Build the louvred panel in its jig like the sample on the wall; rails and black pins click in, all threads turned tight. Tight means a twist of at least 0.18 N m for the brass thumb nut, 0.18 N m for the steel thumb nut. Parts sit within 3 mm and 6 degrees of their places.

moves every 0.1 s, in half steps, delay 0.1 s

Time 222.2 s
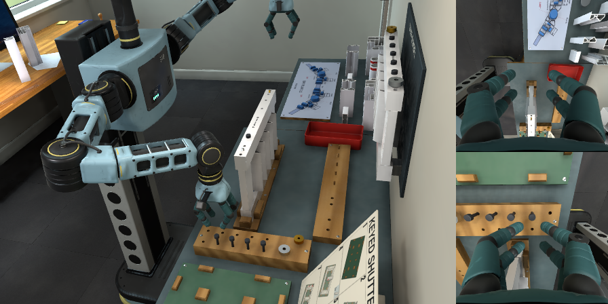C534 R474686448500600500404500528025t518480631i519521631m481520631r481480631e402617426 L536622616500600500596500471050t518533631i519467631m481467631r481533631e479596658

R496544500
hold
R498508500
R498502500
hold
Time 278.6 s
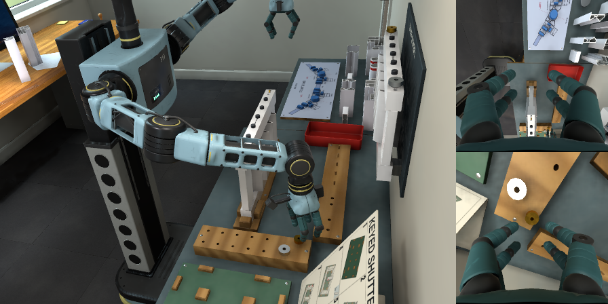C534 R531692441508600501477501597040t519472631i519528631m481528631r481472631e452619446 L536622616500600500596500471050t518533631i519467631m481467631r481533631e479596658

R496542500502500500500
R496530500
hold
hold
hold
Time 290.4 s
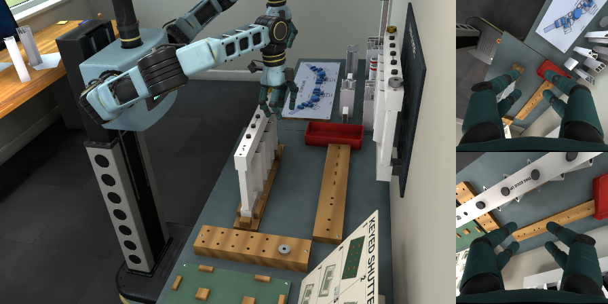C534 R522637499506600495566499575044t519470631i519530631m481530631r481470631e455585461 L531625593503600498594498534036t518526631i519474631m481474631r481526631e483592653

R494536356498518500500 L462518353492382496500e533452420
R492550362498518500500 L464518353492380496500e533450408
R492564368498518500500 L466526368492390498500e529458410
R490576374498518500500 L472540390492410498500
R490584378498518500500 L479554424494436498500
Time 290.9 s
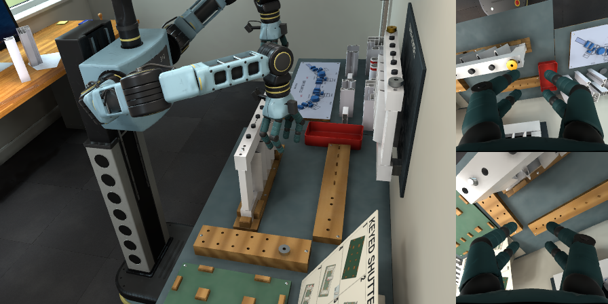C534 R521646470506600494575500566044t519470631i519530631m481530631r481470631e447590448 L525629564507600499541498591036t518526631i519474631m481474631r481526631e490582637

R488586380498518500500 L487562456
R488588384500518500500 L492554482
R488588384498518500500 L496534494
R490590384498518500500
R490592386498518500500
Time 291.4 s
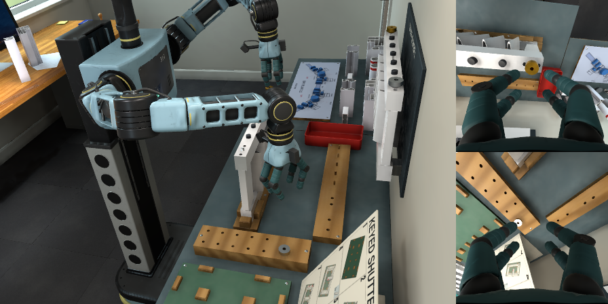C534 R520664446504600494583500556044t519470631i519530631m481530631r481470631e441599440 L523639557508600499520500598036t518526631i519474631m481474631r481526631e493582630

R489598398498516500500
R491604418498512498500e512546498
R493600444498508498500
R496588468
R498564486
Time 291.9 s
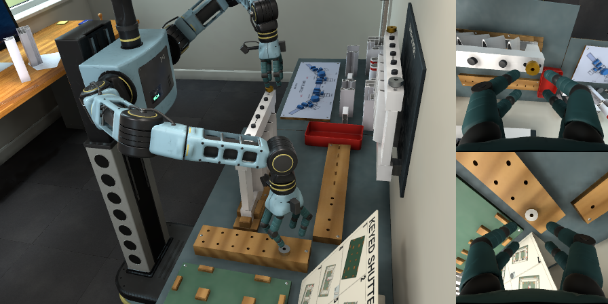C534 R518685428504600493587500548044t519470631i519530631m481530631r481470631e441609438 L523639556508600498520500598036t518526631i519474631m481474631r481526631e493582630

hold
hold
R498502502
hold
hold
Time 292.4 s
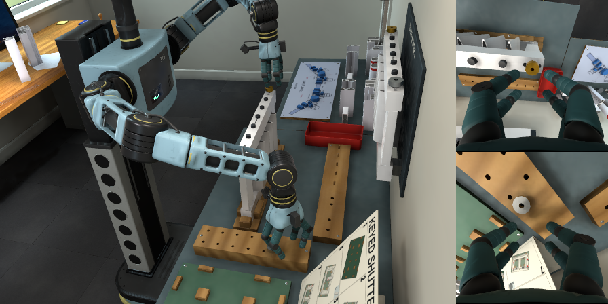C534 R518691427504600492588500548044t519470631i519530631m481530631r481470631e443612438 L523639556508600498520500598036t518526631i519474631m481474631r481526631e493582630

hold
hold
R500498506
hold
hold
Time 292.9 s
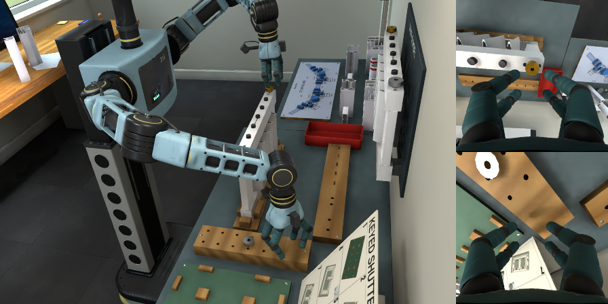C534 R518691427504600492588500548044t519470631i519530631m481530631r481470631e443612438 L523639556508600498520500598036t518526631i519474631m481474631r481526631e493582630

hold
hold
R480494512500494500500
R460488521500486500500
R438486531500480500500
R423490539502474500500
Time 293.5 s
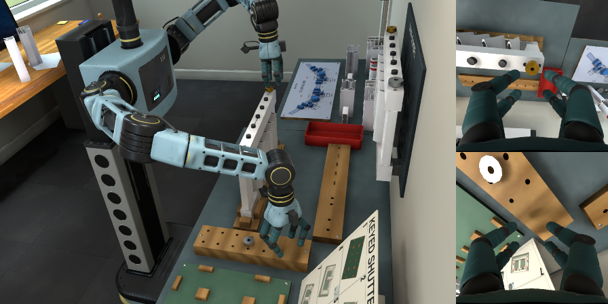C534 R516690429504600492586500551044t519470631i519530631m481530631r481470631e440611437 L523639556508600498520500598036t518526631i519474631m481474631r481526631e493582630

R419496541502474500500
R423502539502474502500
R433506535500476502500
R444508529500480502500
R462508519
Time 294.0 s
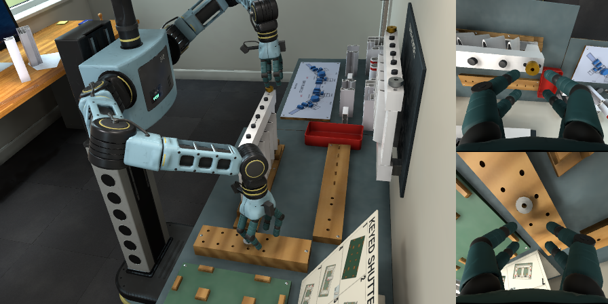C534 R502690436506600493576500565044t519470631i519530631m481530631r481470631e427609430 L523639556508600498520500598036t518526631i519474631m481474631r481526631e493582630

hold
hold
hold
hold
hold
R498514502 Lt500497499i500504499m500503499r500496499
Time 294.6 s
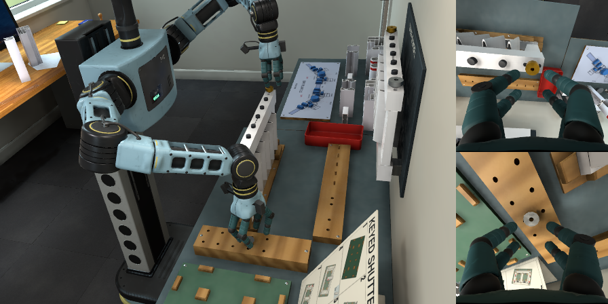C534 R497691438505600494573500569044t519470631i519530631m481530631r481470631e423610429 L523639556508600498520500598036t518526631i519474631m481474631r481526631e493582630

R498530500 L500500502t500492498i500511497m500510497r500489497
R498540500 Lt500496499i500505499m500504499r500495499
R498542498 L500500502500498500500t500501501i500498501m500498501r500502501
R498528500 L500500504t500504501
L500504504500494500500
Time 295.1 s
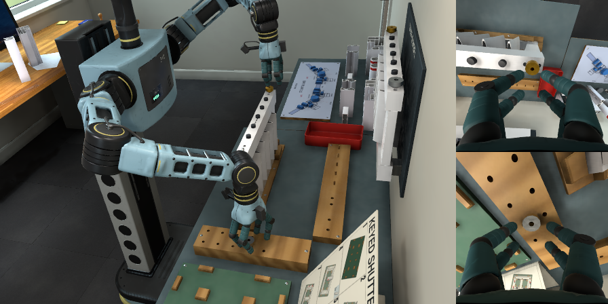C534 R497696438505600494573500569044t519470631i519530631m481530631r481470631e424611429 L523639556508600498520500598026t518522630i519480630m481479630r481520630e493582630

R498504502500498498500 L500524506500474500500
L500540508500456500500
L498538508500460500500
R498498502500500500500
R498498502 L498510504498490500500
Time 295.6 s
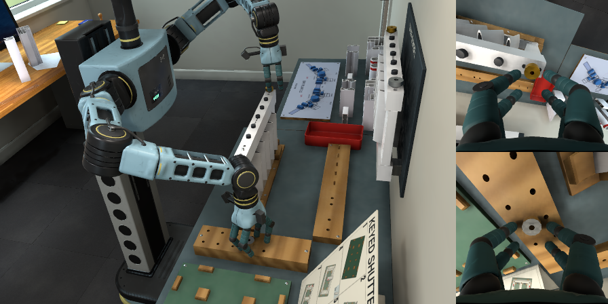C534 R497699438506600494572500569044t519470631i519530631m481530631r481470631e425612429 L523644557508600500503500600033t518525631i519476631m481475631r481524631e493583630

hold
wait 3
L498498502
L498498504
hold
hold
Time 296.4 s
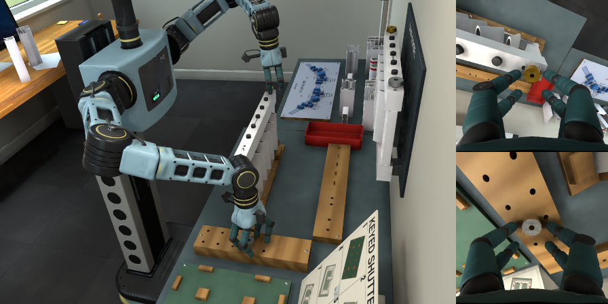C534 R497699438506600494572500569044t519470631i519530631m481530631r481470631e425612429 L523645558508600500498500600033t518525631i519476631m481475631r481525631e493583630

hold
hold
Rt500512500i500488500m500488500r500512500
R500498500
Rt500511500i500489500m500488500r500512500
Rt500504498i500494498m500494498r500506498
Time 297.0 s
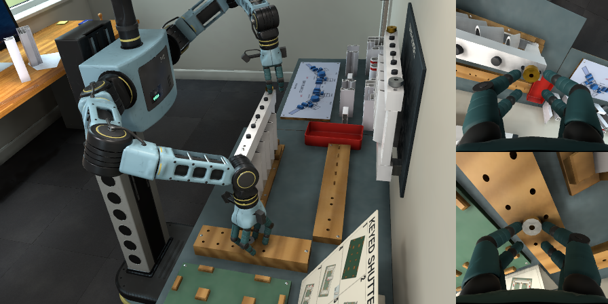C534 R497699438506600494572500569026t519479632i519522631m481521631r481479631e425612429 L523645558508600500498500600033t518525631i519476631m481475631r481525631e493583630

Rt500508496i500486495m500489495r500512495
Rt500513494i500478491m500482492r500518492
Rt500514495i500478491m500484493r500516493
Rt500515495i500477490m500488495r500512495
Ri500477490
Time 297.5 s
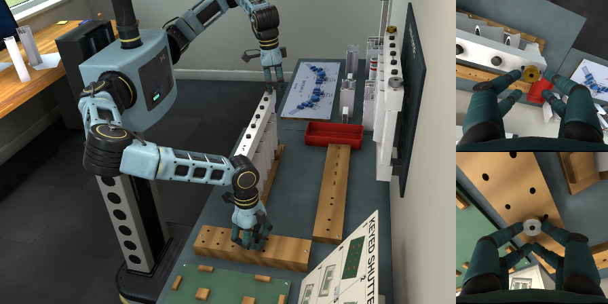C534 R497699438506600494572500569023t518481630i519520631m481506626r481494626e425612429 L523645558508600500498500600033t518525631i519476631m481475631r481525631e493583630

hold
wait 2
R498484500
R498458500
R498428502
R498404502
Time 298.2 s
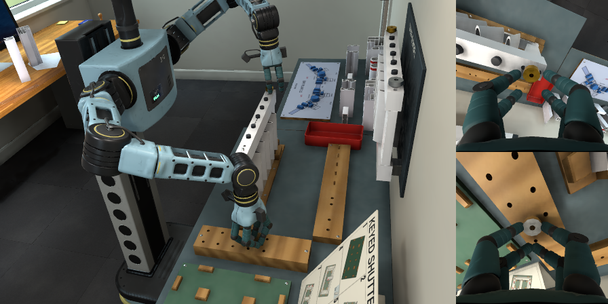C534 R497695438506600494572500569023t518481630i519520631m481506626r481494626e424612429 L523645558508600500498500600033t518525631i519476631m481475631r481525631e493583630

R498388502
R498380502
R498384502500486500500
R498396502500458500500
R498410502500424502500
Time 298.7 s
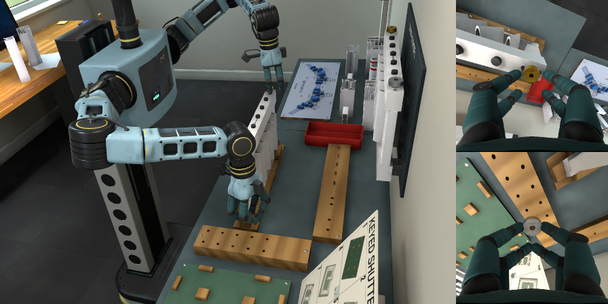C534 R497673438507600494570499572023t518481630i519520631m481506626r481494626e419607428 L523645558508600500498500600033t518525631i519476631m481475631r481525631e493583630

R498422502500392502500
R498430502500370500500
R498436502500358500500
R498438500500354500500e500488502
R498438500500354500500e506484504
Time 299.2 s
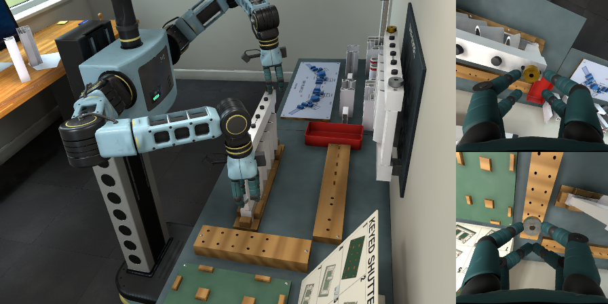C534 R497659438508600501498500600023t518481630i519520631m481506626r481494626e416605428 L523645558508600500498500600033t518525631i519476631m481475631r481525631e493583630

R500438502500352500500e514484506
R500438504500352500500e520482508
R500440508500352500500
R498444514498352500500
R498452518500352498500
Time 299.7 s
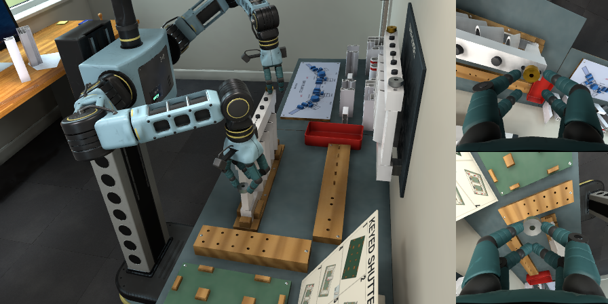C534 R497646438504600508414499551023t518481630i519520631m481506626r481494626e418602429 L523645558508600500498500600033t518525631i519476631m481475631r481525631e493583630

R498462522500352498500
R498470524500352500500e528488512
R498474526500352500500t500514496i500476490e528488512
R498476528500352500500e526486512
R498478532500352500500
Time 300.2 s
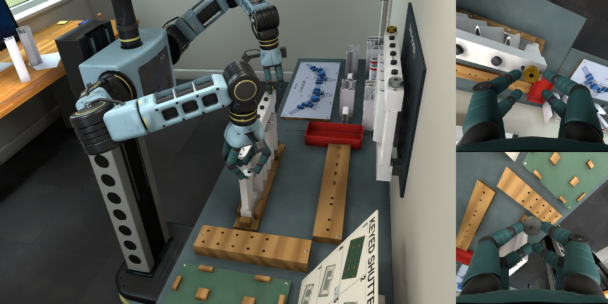C534 R497640442496600507412500452023t518481630i519520631m481506626r481494626e423599431 L523645558508600500498500600033t518525631i519476631m481475631r481525631e493583630

R496480534500352500500
R495482536500354500500
R495484536500354500500
R495484538500354500500e514494508
R495486536500352500500e512492508
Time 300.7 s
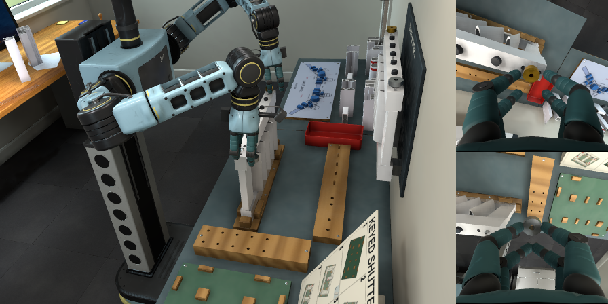C534 R496636449492600500495500400023t518481631i519520631m481506626r481494626e427598433 L523645558508600500498500600033t518525631i519476631m481475631r481525631e493583630

R495488536500352500500e508494506
R495496548500352500500e508498504
R493502568500352500500
R491512582500356502500
R491518586500364502500
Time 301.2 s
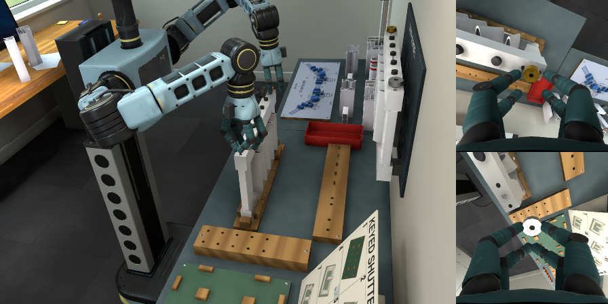C534 R496635458496600493583499444023t518481631i519520631m481506626r481494626e429597434 L523645558508600500498500600033t518525631i519476631m481475631r481525631e493583630

R491526574502386502500
R493534554502420500500
R494530532502454500500
R496520516502478500500
hold
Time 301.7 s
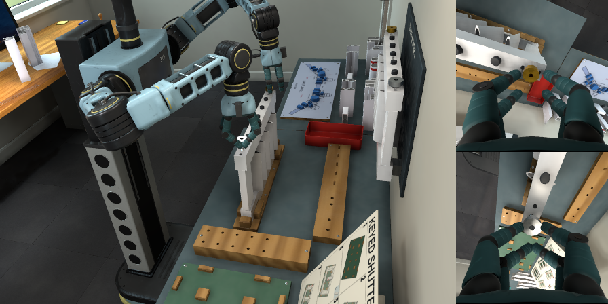C534 R495641470501600491600500505023t518481631i519520631m481506626r481494626e431600434 L523645558508600500498500600033t518525631i519476631m481475631r481525631e493583630

hold
hold
hold
R498502502
R498506502
R498510502
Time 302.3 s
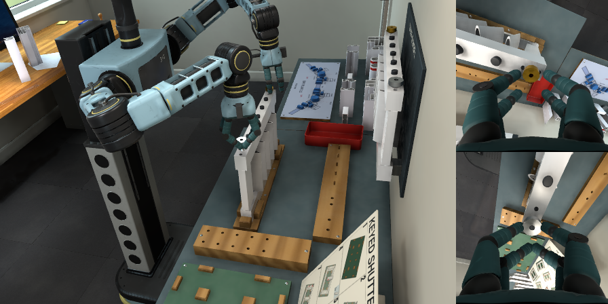C534 R495642471501600492600500507023t518481631i519520631m481506626r481494626e431600434 L523645558508600500498500600033t518525631i519476631m481475631r481525631e493583630

R500512502
R500512502
R498510502
R498510502e502496502
hold
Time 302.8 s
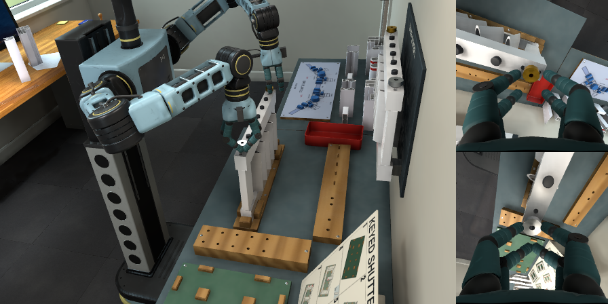C534 R495644471500600492600500507023t518481631i519520631m481506626r481494626e431601434 L523645558508600500498500600033t518525631i519476631m481475631r481525631e493583630

hold
hold
hold
R496500502500516500500i500475489m500492496 L498500502500502500500t500495500i500505500m500505500r500495500
R492500502500538500500 L498500500500508500500
R486500504500576500500 L498500500500516500500t500495500i500506500m500505500r500495500
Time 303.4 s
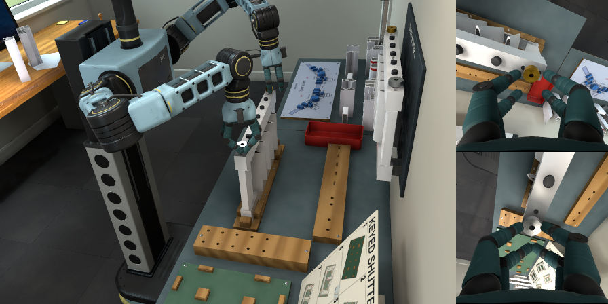C534 R495645471500600492600500505022t518481631i519519631m481506626r481494626e431600434 L523645558508600500498500600031t518524631i519476631m481476631r481524631e493583630

R482498506500608500500 L498498496500532500500t500495500i500505500m500505500r500495500
R482498510500630500500 L496498492500570500500t500497499i500506498m500505498r500495498
R482498514498642500500e502490504 L492498488500608500500t500492497i500515494m500513495r500487495e508516500
R484498516498646500500e502488504 L488500484500638500500t500487494i500523490m500520491r500480491e510520502
R488498520500648500500t500515494m500491496r500509496e500486504 L484500484500652498500t500487494i500523489m500518491r500481491e510522502
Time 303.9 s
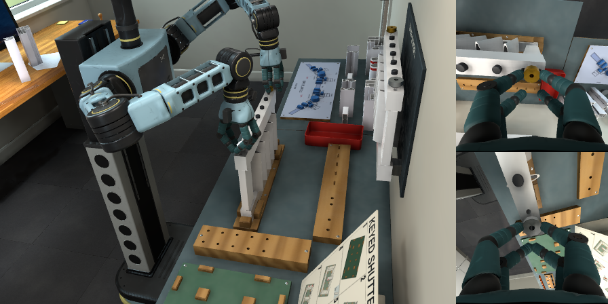C534 R492645472495600494580500440022t518481631i519519631m481506626r481494626e431600434 L523645556508600497531500595020t519518631i519481631m481485629r481515630e494585630

R492500522500646500500e500490504 L482498488500656498500t500485494i500524489m500514494r500486494e514526500
R494498522500646500500e500490504 L478498492500658500500m500510496e512526502
R500498522500646500500e502492502 L476498496500658500500i500524490e510526504
R504498520500648500500e500492502 L474498500500658500500e510524502
R508498520500648500500e500490502 L474498506500658500500e510524500
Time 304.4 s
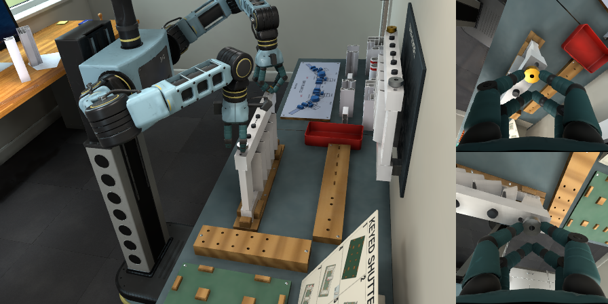C534 R490645476492600501491500400022t518481631i519519631m481506626r481494626e431597434 L520645553501600492598500519018t519517630i519483630m481494627r481505627e496590631

R510498516500648500500e498490502 L476500510500658500500e510524500
R514498514500648500500e498490502 L480500516500658500500e508522500
R516498510500648500500e498488502 L482500520500658500500t500486495i500521491m500509496r500491496e506520500
R518498506500648500500e498488504 L486500522500658500500r500492496
R518498502500648500500e496486504 L490498524500660500500i500520491m500508496
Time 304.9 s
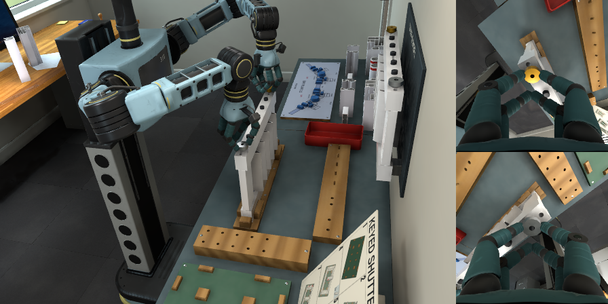C534 R493645479496600507410500456022t518481631i519519631m481506626r481494626e430595435 L515645555493600495561500421018t519518630i519483631m481494627r481505627e498594632

R518498498500648500500 L496500526500660500500t500487495i500519492m500507496r500493496
R516498494500648500500 L500498526500658500500t500487496i500518493m500506497r500494497
R514498488498648500500i499475489 L506500524500658500500t500488496i500517493
R514498486498648500500i499475489 L510500522500658500500e504512500
R510498482498646500500t501515495i499475489 L514500518500658500500m500505498r500495498e504508496
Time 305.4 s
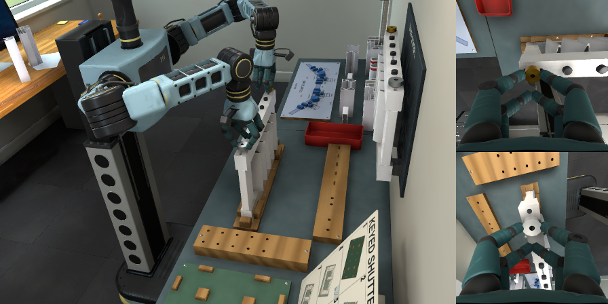C534 R497645479504600508416499554022t518481631i519519631m481506626r481494626e429593435 L515645560492600503457500410018t519518630i519483631m481494627r481506627e499598632

R506498480500646498500i499475489 L518500514502658500500e504508496
R502498480500646498500i498475489 L520500510502658498500t500488496i500516494m500504498e504510496
R498498478498648500500i498475489e498476508 L522500506500658498500t500489496i500515494r500496498e502512496
R494498480498648500500i498475488e498476510 L522500500500658500500e504512498
R490498482498640500500i498475488e500476510 L520500496500658500500e504512498
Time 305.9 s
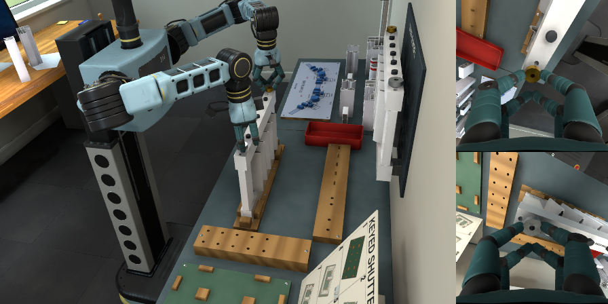C534 R499645475508600501502499600022t518481631i519520631m481506626r481494626e428590436 L519645562500600508400500497018t519518630i519483631m481494627r481506627e500600631

R492498486500602500500i498475488 L518500490500658500500e504512498
R494498492500558500500i498475488 L514500488500650498500t499488496i500517493r500495497e504512496
Ri498475488 L510500490500610498500m500506497r500494497e502508498
Ri498474488 L504500496500564498500i501519492
Ri498474488
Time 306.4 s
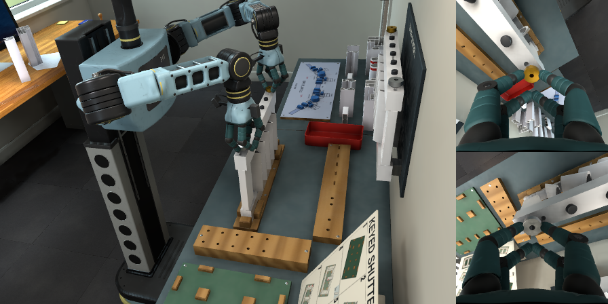C534 R498645472507600495562500578022t519481631i519520631m481506626r481494626e428587437 L523646560507600504446500584018t519517630i519482631m481494627r481506627e500602631

Ri498474488 Lt500490497i501518493m500505498r500495498
Ri498474488
Ri498474488
Ri498474488 Lt500492497i501516494m500503498r500497498
Ri498474488 L498500502m500502499r500498499
Ri498474488
Ri498474488
Ri498474488
Rt500509497i499484494m500495497r500505497 Lt500495498i500510497m500502499r500498499
Rt500502500i500497500m500499500r500501500 L498500502500494500500t500499500i500502500m500501500r500499500
R498498502500496500500t500498500i500502500m500502500r500498500 L498500504500488500500t500502500i500498500m500498500r500502500
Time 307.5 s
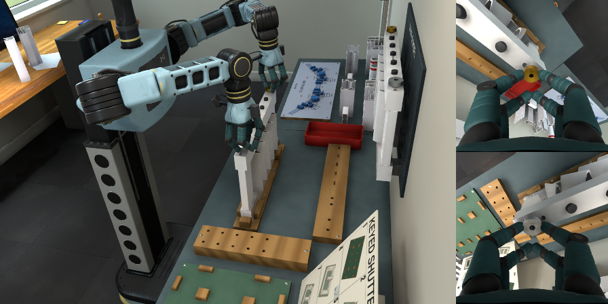C534 R498645472507600495563500578023t519481631i519520631m481506626r481494626e428587437 L523646560508600503456500590019t519517630i519481631m481493627r481507627e500602631

R500498502500494500500t500496500i500503500m500504500r500496500 L498500506500478500500t500504500i500496500m500496500r500504500
R500500502500490500500t500492499i500507499m500511501r500488501 L496500508500458500500t500507500i500494499m500490501r500510501
R502500504500482500500t500493500i500507500m500514503r500486503 L490498510500420500500i500494499m500488502r500513502
R502498506500458500500t500497500i500503500m500514503r500486503 L484498512500384500500i500498500m500488503r500512503
R502498512500418500500m500510503r500490503 L480498512500358500500r500509502e498490498
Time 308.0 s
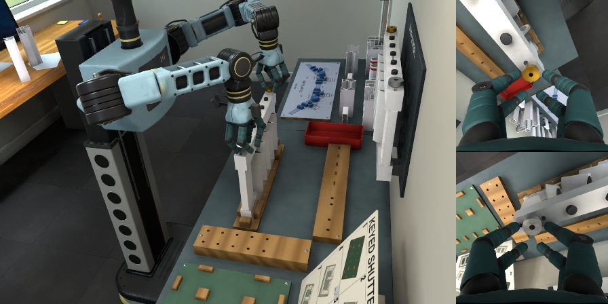C534 R499645472507600496557500582038t519473631i519527631m481517628r481483628e428587437 L522646561506600506432500573033t519524630i519475631m481483629r481517629e500602632

R502498518500382500500m500506502r500493502 L478498510500348500500t500500501m500494502r500506502e498488498
R500500522500358500500m500504501 L476498506500346500500e498486496
R498500524500348500500 L476500500500344500500e498488498
R494498522500346498500 L476500496500344500500e498490498
R488498520500344498500r500499500 L476500492500344500500e498490498
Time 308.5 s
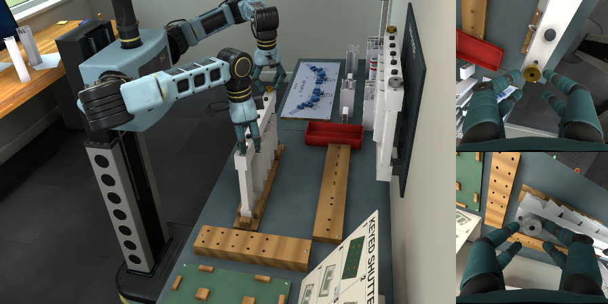C534 R499645476507600502477500597037t519474631i519527631m481526631r481474631e428590436 L518646562498600508403500478033t519524631i519475631m481476631r481524631e500600631

R484498518500344498500 L480498488500344500500e498490498
R480498516500344500500 L482498484500344500500e496488500
R478500512500344500500 L488498482500344500500e496488500
R476500508500342500500 L492498478498344500500e496486500
R476500502500342500500 L498500478500344500500e496486500
